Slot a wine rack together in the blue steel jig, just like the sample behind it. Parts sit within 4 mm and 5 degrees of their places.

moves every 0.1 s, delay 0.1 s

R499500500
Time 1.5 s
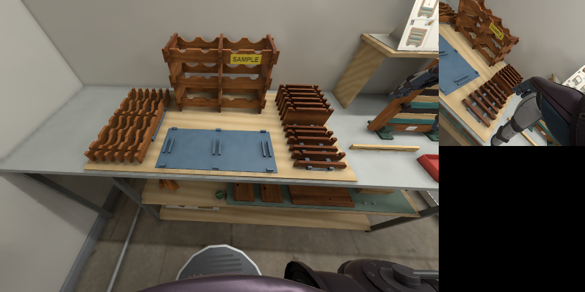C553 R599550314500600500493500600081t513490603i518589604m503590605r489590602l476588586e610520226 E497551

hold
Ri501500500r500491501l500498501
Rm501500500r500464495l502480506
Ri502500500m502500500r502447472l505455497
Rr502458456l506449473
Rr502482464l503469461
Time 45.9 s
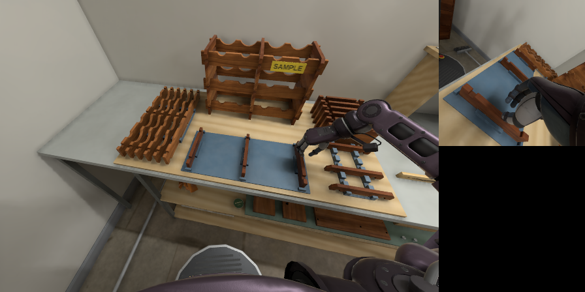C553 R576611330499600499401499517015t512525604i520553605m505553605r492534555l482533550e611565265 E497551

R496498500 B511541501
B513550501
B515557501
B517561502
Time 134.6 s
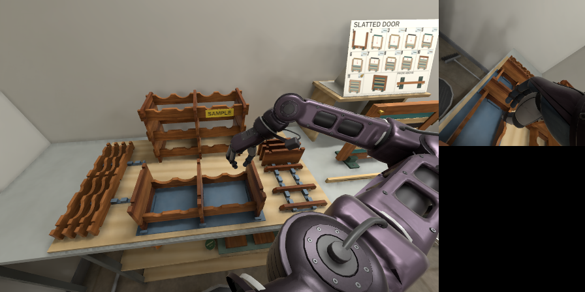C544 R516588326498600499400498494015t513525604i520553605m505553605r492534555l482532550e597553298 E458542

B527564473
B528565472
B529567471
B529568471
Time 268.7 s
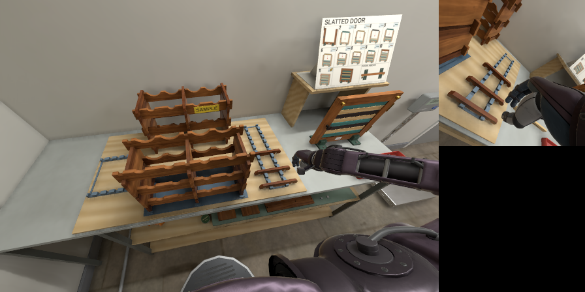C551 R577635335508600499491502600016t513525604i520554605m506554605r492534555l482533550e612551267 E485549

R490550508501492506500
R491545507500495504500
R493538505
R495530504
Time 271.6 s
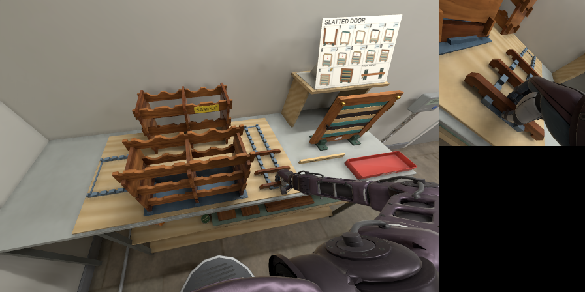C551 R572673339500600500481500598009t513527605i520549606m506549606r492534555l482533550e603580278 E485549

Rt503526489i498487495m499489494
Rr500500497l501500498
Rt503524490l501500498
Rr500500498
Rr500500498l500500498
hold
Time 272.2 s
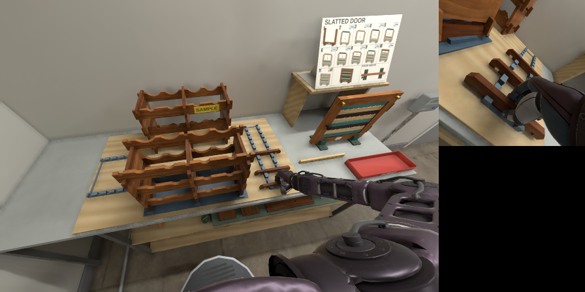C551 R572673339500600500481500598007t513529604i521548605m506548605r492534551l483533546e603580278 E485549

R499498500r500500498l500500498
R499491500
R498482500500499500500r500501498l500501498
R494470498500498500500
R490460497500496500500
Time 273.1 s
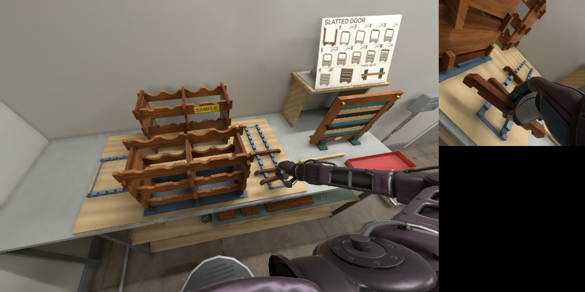C551 R567653338500600501469499595007t513529604i521548605m506548605r492535548l482534543e608566276 E485549

R485467498499480500500
R485467499500480500500
R484467498500480500500
R484467498500479500500
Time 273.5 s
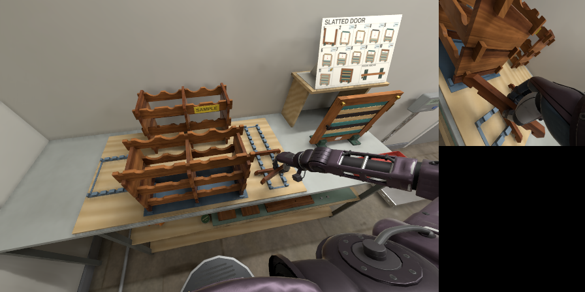C551 R561638337500600500444500583006t513529604i521548605m506548605r491535547l482535543e610559274 E485549

R482467498500479500500
R482468499500480500500
R482468499499480500500
R481468500499479500500
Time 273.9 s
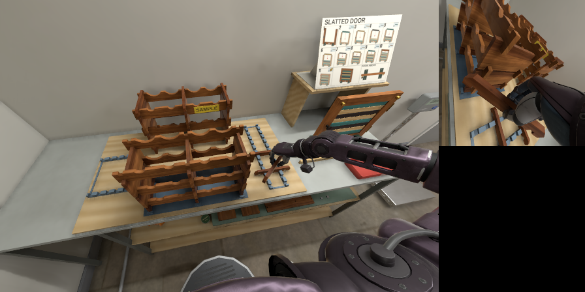C551 R555625336500600501423500564006t512529604i521548605m506548605r491535547l482535543e610556273 E485549

R481468501500479500500
R480469501500480500500
R480470502500481500500
R479471503499480500500e491502520
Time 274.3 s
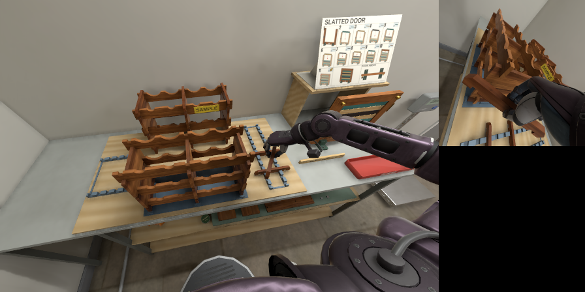C551 R548612336500600501408500539006t512529604i521548605m506548605r491535547l482535543e609557277 E485549

R478471504499480500500
R477472505500480500500
R476474506500481500500
R474476508500481500500
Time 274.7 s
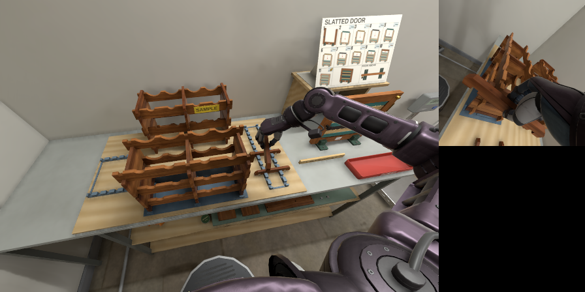C551 R539600338500600500401500511006t512529604i521548605m506548605r491535547l482535543e604558286 E485549

R470482512500483500500e474500533
R468489516500486500500e471497533
R472499517500490499500e474495527
R479508515500494500500e481496518
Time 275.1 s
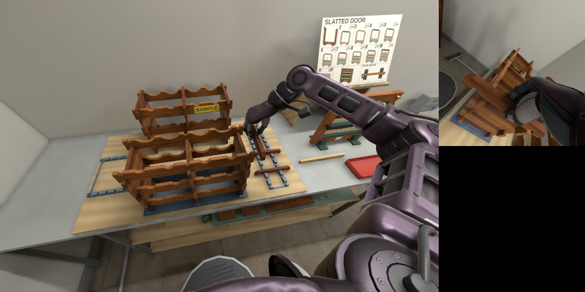C551 R528593343500600500401500487006t512529604i521548605m506548605r491535547l482535543e593558299 E485549

R487512510501497500500e487498512
R493510506e493501506
R497506502e497504502
R499503500500500500500e499502501
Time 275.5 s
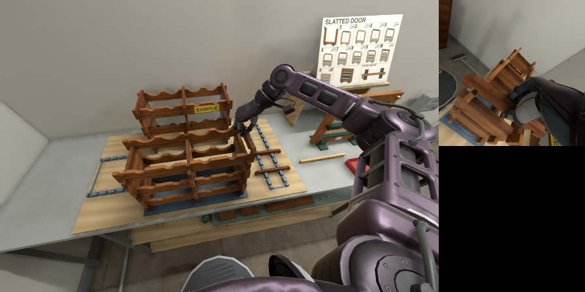C551 R522597348500600500402500481006t512529604i521548605m506548605r491535547l482535543e587557305 E485549

hold
hold
hold
hold
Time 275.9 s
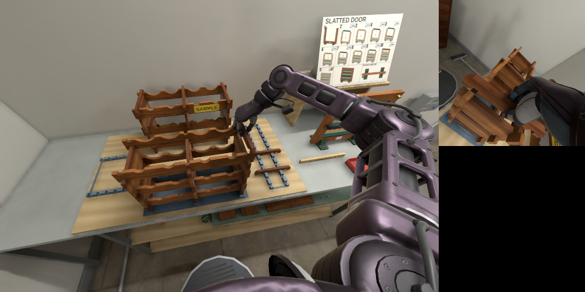C551 R522597348500600500402500481006t512529604i521548605m506548605r491535547l482535543e587557305 E485549

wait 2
R499499498
R499499497
hold
Rt504524490i496487495r500501500
hold
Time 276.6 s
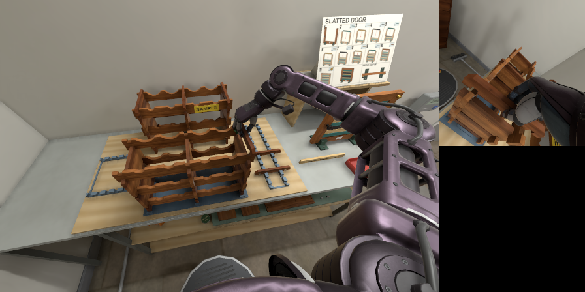C551 R522597348500600500402500481006t512529604i521548605m506548605r491535547l482535543e587557305 E485549

hold
Rt504524489m499490495l501499503
hold
Rl501499503
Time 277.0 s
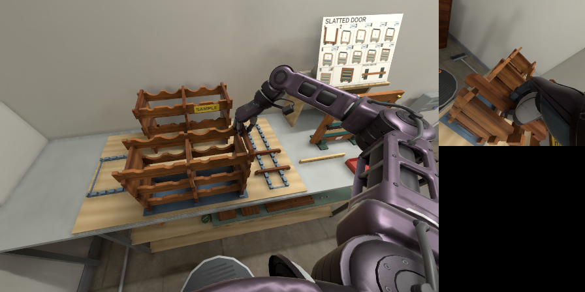C551 R522597348500600500402500481007t513529604i519548606m505548605r491536547l482535543e587557305 E485549

Rr500500499l501499502
Rl501499502
Rl501499502
hold
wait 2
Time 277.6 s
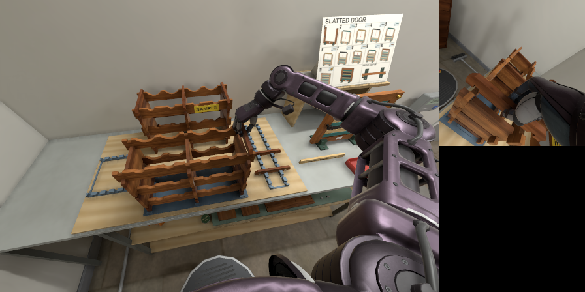C551 R522597348500600500402500481006t513530604i519548606m505548605r492536547l483532547e587557305 E485549

R499502500497499501500
R499504500495498502500
R499504500495498502500e495499504
R500502500497499501500e497495503
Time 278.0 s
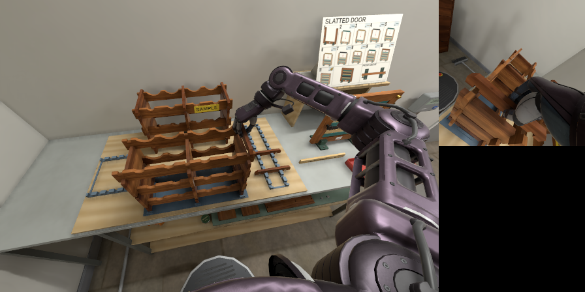C551 R522598348498600496402497479006t513530604i519548606m505548605r492536547l483532547e586558306 E485549

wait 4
R499500499
hold
hold
hold
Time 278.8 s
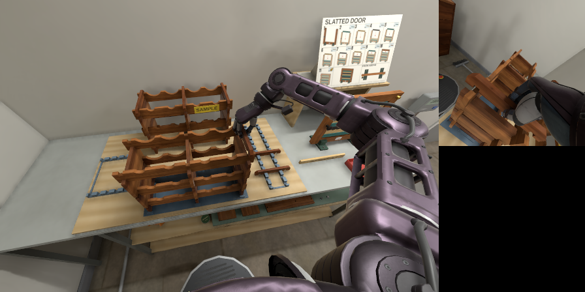C551 R522599348498600494402497479006t513530604i519548606m505548605r492536547l483532547e585557306 E485549

R499502499
R499506499500499499500
R499508499
R499507499
R499507499
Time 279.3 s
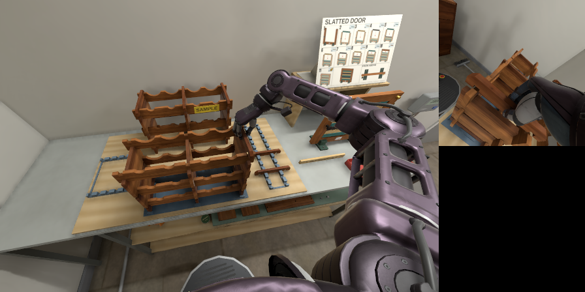C551 R522601348499600493402497478006t513530604i519549606m505548605r492536547l483532547e585558307 E485549

R499507498
R499507498
R499507499
hold
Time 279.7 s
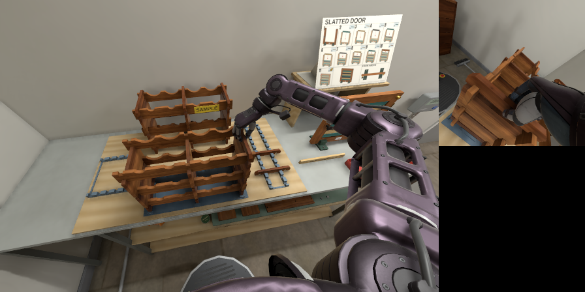C551 R522605348499600494402497478006t513530604i519549606m505548605r492536547l483532547e585559307 E485549

R499501499
hold
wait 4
Rt498491499i500505500m501505499l500498501
hold
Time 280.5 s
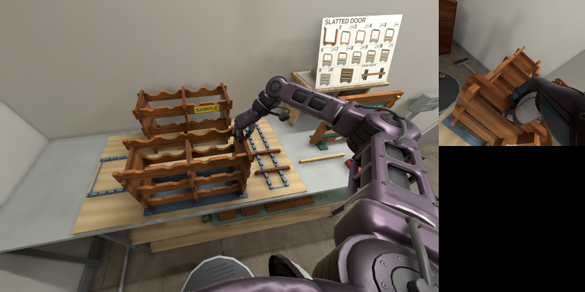C551 R522606348499600494402497478006t513530604i519549606m505548605r492536547l483532547e584560307 E485549

Rt498489499i499505500l501498501
Rt499493500i500505500m500506500l501499502
Rt500500501i500503500m498503501l501499502
Rt500504501i500501500l501499502
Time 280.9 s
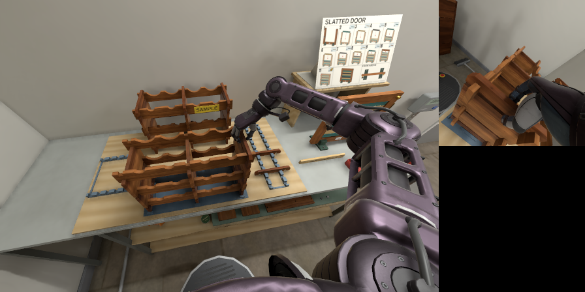C551 R522606348499600494402497478023t511519603i518554606m506554604r492536547l483530549e584560307 E485549

Rm498500501
hold
hold
R499492499t501502500i502498499m502498500r500498509l499504499
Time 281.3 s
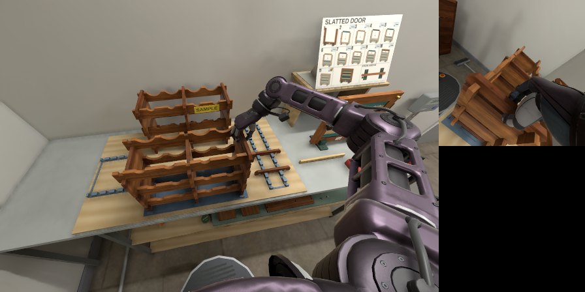C551 R522606348499600494402497478020t511523604i518555606m504556605r492536547l484529551e584560307 E485549

R501483499500501500500t502505499i501496499m501497499r500498508
R508473497500502500500t501502500i501499500m501498500r500499507
R518469496500505500500t501506499i500497499m500497499r500500502e515480490
R531477497500510499500t501512497i499493498m500494498r500500498l500500498
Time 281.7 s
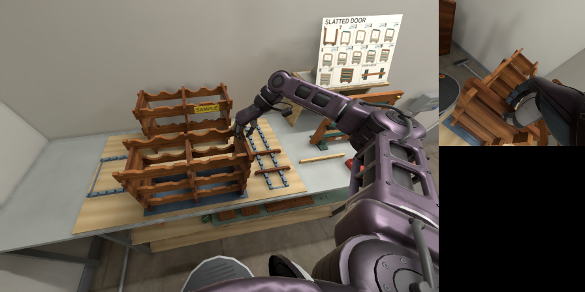C551 R523600348499600494402497479015t512526604i519553605m505554605r492534555l482533550e586558306 E485549

R540491498500516499500t500498500i500501500m500501500r500500501l500500501
R538505499501519499500t500494501r500500501l500500501
R531515501501520499500l500500501
R524521502501520499500t500497501m500501501
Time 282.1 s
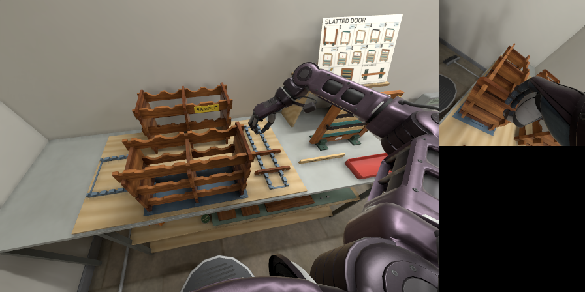C551 R537595348498600495400498499012t513528603i519552605m505553604r492534555l482533550e595553297 E485549

R521524503500520499500
R519525503501520499500
R518527503501520499500
R517528503501520499500
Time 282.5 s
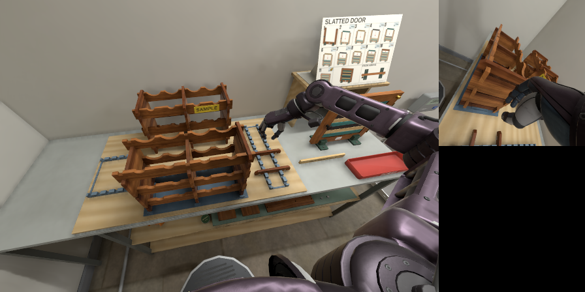C551 R547604349498600496404499527016t513525604i520553605m505554605r492534555l482533550e602555289 E485549

R515529503501520499500
R514529503501519499500
R513530503501520500500
R512530504501520499500
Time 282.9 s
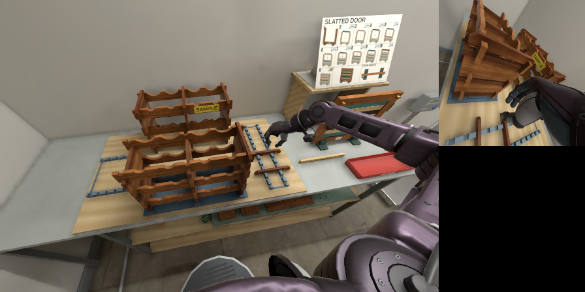C551 R553616351498600497415500553016t513525604i520553605m505554605r492534555l482533550e604557285 E485549

R512530504501520499500
R511530503501520499500
R511531503501520499500
R510531503500520499500
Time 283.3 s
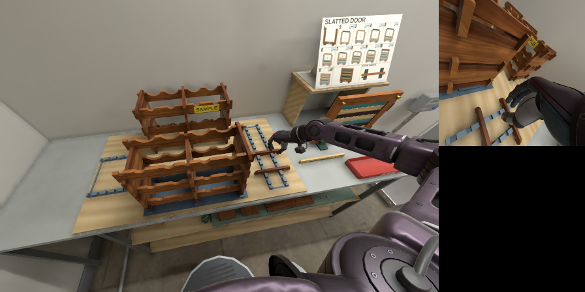C551 R559629353498600498433500575016t513525604i520553605m505554605r492534555l482533550e605559283 E485549

R509531504501520499500
R508531504501520499500
R508531504501520499500
R508533504501518499500
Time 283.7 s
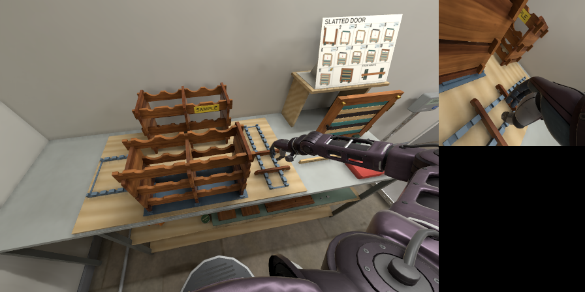C551 R563642355499600499457500590016t513525604i520553605m505554605r492534555l482533550e603563285 E485549

R508535504501516499500
R507532504501512499500
R506529503500508499500
R504521502500504500500
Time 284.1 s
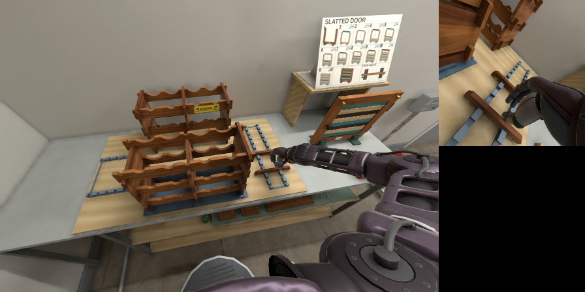C551 R567656356500600500477500597016t513525604i520553605m505554605r492534555l482533550e600571288 E485549

R502514501
R501507500
R500503500
hold
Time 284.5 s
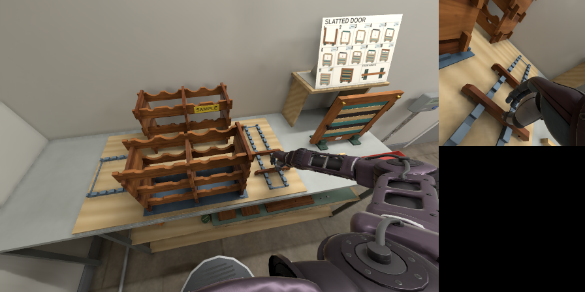C551 R568663357500600500481500598016t513525604i520553605m505554605r492534555l482533550e597576289 E485549

hold
hold
R499507499501501499500e496503503
R500514500e493508504
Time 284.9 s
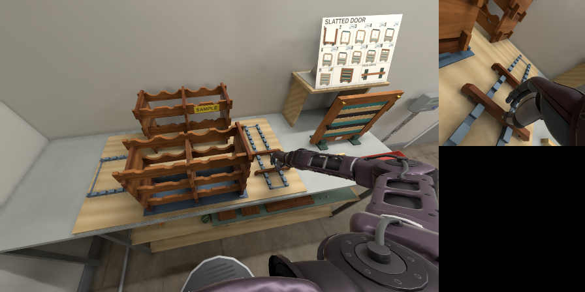C551 R568663357500600500481500598016t513525604i520553605m505554605r492534555l482533550e597576289 E485549

R500517500
R499516500
R499514499
R499513499
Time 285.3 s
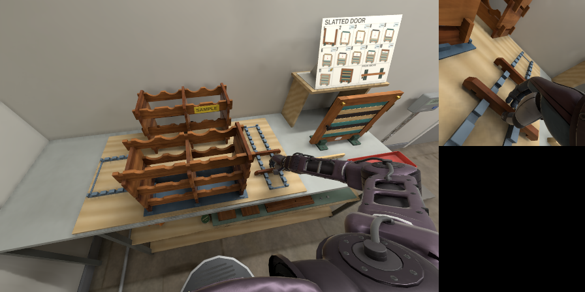C551 R568670357500600500482500598016t513525604i520553605m505554605r492534555l482533550e594580290 E485549

R500508499
hold
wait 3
Rt500505500i500496500m500495500
hold
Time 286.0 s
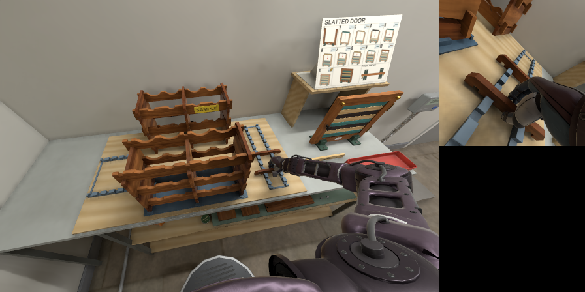C551 R568673357500600501482499598016t513525604i520553605m505554605r492534555l482533550e593583291 E485549

Ri500496500m500494500
Rt500499500i500496500m500499499
Rt500504499i500499500m500497499
Rt501514495i499495498m500494497r500500498l500500498
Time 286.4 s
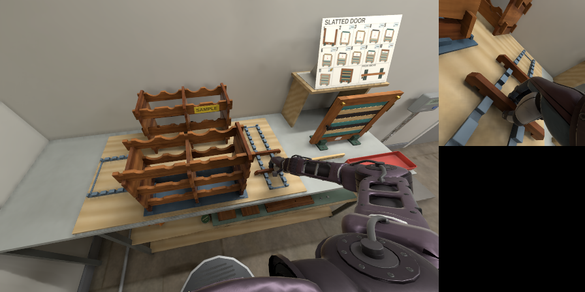C551 R568673357500600501482499598010t513527605i520550605m505549606r492534555l482533550e593583291 E485549

Rt502523491i498492496m499490495l501500498
Rt503524490i498490496m499489494r500500498l501500498
Rm499488494r500500498l501501498
Rr500500498l501500498
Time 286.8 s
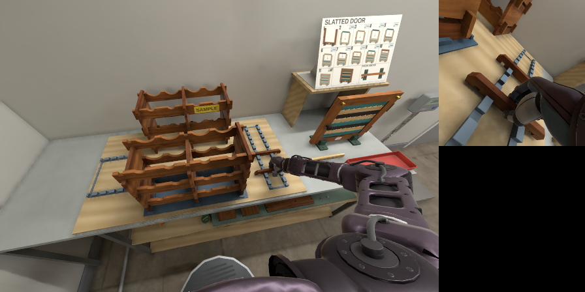C551 R568673357500600501482499598007t512529604i519549605m505549605r492534553l482533548e593583291 E485549

Rr500500498l500500498
Ri499490496r500500498l500500498
hold
Rr500500498l500500498
hold
Rr500501498l500501498
R499499500
hold
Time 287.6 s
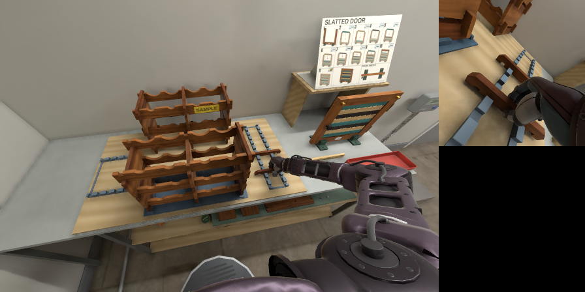C551 R568673357500600501482499598007t512529604i520549605m504549605r492535548l482534543e593583291 E485549

hold
R499499500r499501499l500501500
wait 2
R499491500
R499482499
R500470495500499500500
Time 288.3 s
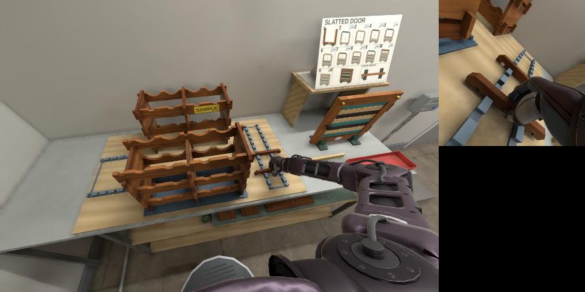C551 R568672358501600501482499598007t512529604i520549605m504549605r491536547l482535543e593582291 E485549

R500462490500498500500
R499454485500496500500
R497450482500493500500
R495447480499489500500
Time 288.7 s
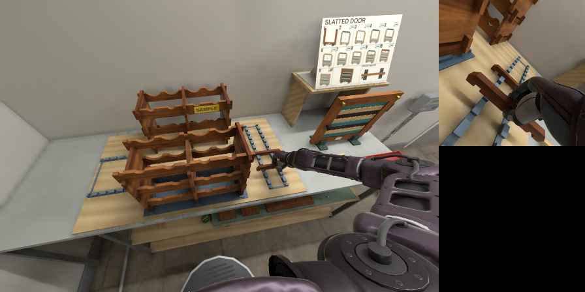C551 R568658355501600501479499598007t513529604i520549605m504548605r491536547l482535543e601572287 E485549

R493447480499485500500
R489448481499482500500
R486450482500481500500
R483450483500480501500t502522491i498489496m501490495
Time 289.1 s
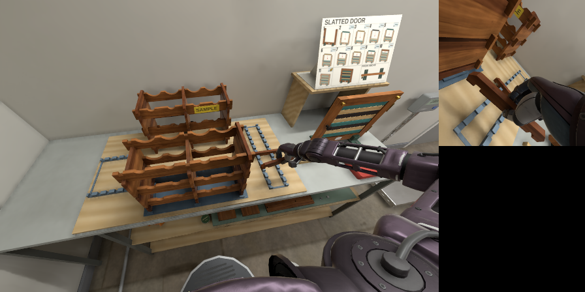C551 R566636347501600501461500592007t513529604i520549605m504548605r491536547l482535543e608560278 E485549

R480451483499480501500
R476452484499479500500
R472454485499479500500
R468457487499480500500
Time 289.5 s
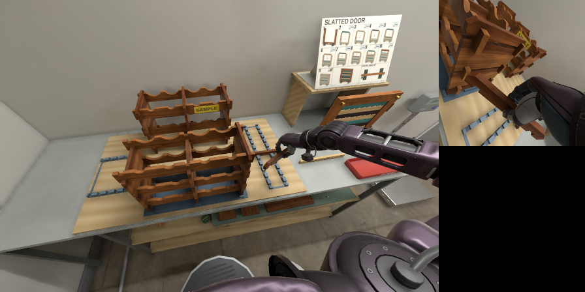C551 R559617341501600501437500578007t513529604i520549605m506549605r491536547l482535543e611554271 E485549

R464460488499480500500
R460463490500480500500
R456466491500480501500
R453471493499480501500
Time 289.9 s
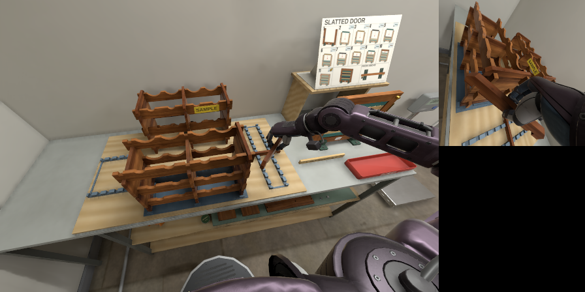C551 R546600335501600501418500558007t513529604i520549605m506549605r491536547l482535543e610553274 E485549

R451477495499481500500e481500537
R449482497500481500500e476498541
R447486498500481500500
R446491500500481500500
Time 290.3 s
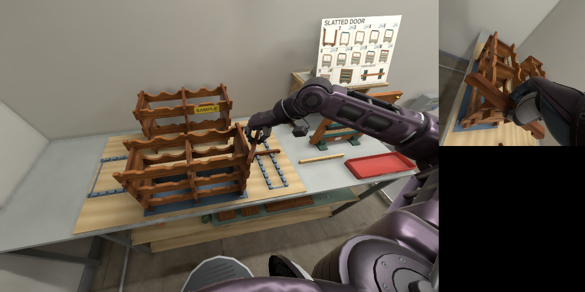C551 R526591333500600501406500533007t513529604i520549605m506549605r491536547l482535543e602554289 E485549

R445495502500481500500
R445500503500481500500
R445503504500481501500
R446507505500483501500e453503531
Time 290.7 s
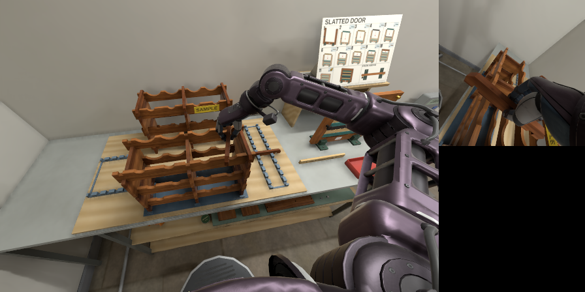C551 R505588334501600500400501507007t513529604i520549605m506549605r491536547l482535543e586554306 E485549

R448509506500486501500
R453511506501490500500
R459512505500493500500
R467512504500496500500
